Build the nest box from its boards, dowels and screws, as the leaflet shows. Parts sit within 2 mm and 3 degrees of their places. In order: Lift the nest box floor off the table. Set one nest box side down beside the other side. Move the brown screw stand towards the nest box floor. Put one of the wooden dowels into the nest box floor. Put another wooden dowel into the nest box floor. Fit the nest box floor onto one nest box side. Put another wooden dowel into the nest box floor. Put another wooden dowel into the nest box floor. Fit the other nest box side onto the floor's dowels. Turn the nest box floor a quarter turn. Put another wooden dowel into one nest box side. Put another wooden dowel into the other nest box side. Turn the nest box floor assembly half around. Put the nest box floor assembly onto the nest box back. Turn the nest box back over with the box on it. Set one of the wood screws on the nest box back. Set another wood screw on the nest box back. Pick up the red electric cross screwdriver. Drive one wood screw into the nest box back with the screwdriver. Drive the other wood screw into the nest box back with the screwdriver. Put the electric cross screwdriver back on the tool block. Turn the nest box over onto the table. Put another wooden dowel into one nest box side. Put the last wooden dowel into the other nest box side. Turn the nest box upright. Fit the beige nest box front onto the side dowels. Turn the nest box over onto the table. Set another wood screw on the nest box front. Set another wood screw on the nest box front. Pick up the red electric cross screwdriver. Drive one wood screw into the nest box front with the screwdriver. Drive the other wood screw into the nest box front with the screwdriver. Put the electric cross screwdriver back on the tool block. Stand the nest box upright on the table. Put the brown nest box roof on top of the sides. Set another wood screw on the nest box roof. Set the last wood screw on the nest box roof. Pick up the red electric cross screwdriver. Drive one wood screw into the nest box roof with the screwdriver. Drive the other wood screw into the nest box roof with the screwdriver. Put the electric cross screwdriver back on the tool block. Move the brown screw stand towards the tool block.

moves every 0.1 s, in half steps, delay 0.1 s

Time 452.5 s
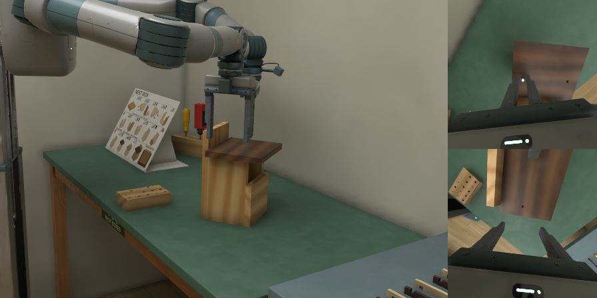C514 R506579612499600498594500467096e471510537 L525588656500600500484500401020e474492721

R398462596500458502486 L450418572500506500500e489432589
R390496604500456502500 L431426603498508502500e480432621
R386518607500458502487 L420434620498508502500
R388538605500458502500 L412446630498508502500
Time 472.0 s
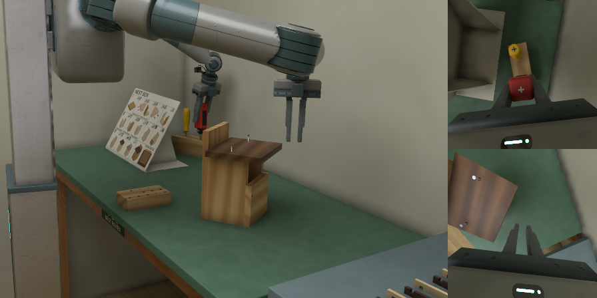C514 R555585625500600500600500491020e539515541 L481610818480597516565501576042e424502784

L498402498e479450507
L499400496502502500500e479452505
L500396492500506498500
L505390474496518499500
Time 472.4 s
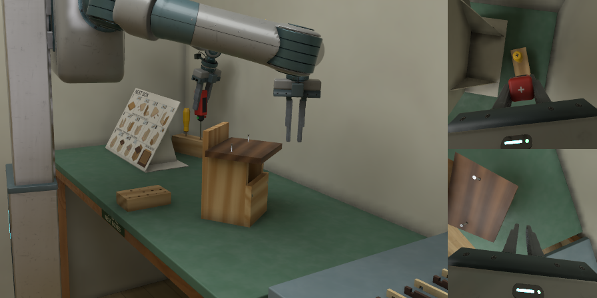C514 R555585625500600500600500491020e539515541 L481593818481597517566500575042e418492786

L508384451492530500500
L513382419490542500500
L517386392489548498500e476452501
L520394371489552498500e481450498
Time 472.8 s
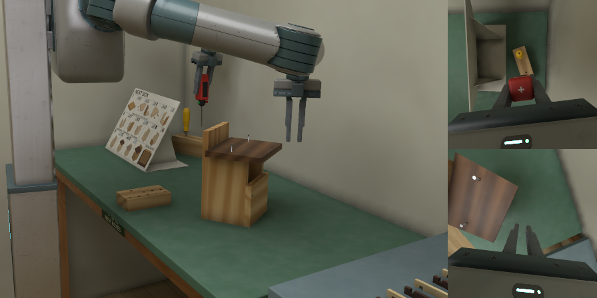C514 R555585625500600500600500491020e539515541 L483575808485598516580503561042e412484787

L522404358489552498500e491454496
L522414350489550498500e505464495
L523422345491550498500e517466492
L525428343491548498500e528464490
